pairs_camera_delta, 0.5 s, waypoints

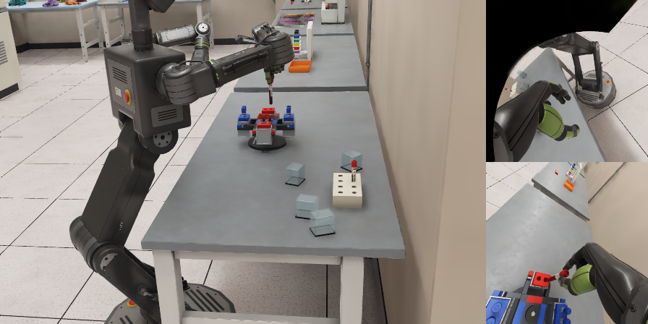R 107 -316 2125, 5 93 38, 40 -36 84, 3, tips 16 34 124, 16 59 125, 6 45 62, -10 43 56, -22 42 50. L -189 -327 2287, 5 92 38, 16 -38 91, 55, tips 15 -12 124, 24 -81 125, 6 -82 126, -10 -40 66, -22 -39 59. Base. Camera 1606, -5 -92 -38

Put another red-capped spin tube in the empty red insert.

R: position x=+0 y=+6 z=+8 rotation rx=+0.3 ry=-0.4 rz=-0.4 grip=-3 thumb thumb_x=+2 thumb_y=+13 thumb_z=-4 index index_x=+1 index_y=-12 index_z=-4 middle middle_x=+0 middle_y=+0 middle_z=+0 ring ring_x=+0 ring_y=-1 ring_z=+1 little little_x=+0 little_y=+0 little_z=+0 | L: position x=+0 y=+0 z=+0 grip=+1 thumb thumb_x=-1 thumb_y=+1 thumb_z=+0 index index_x=+0 index_y=-1 index_z=+0 middle middle_x=+0 middle_y=-1 middle_z=+0 ring ring_x=+0 ring_y=+0 ring_z=+0 little little_x=+0 little_y=+0 little_z=+0 | base forward=+0 left=+0 turn_left=+0.0
